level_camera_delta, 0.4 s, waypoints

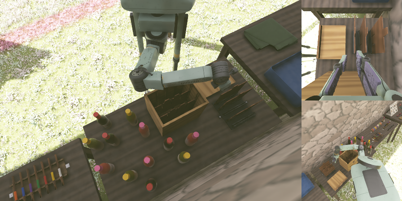R 341 832 426, 36 92 19, 46 0 -89, 26. Base. Camera 1860, -6 92 39, 100 6 0

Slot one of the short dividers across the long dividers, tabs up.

R625551543500500500500 B500500500
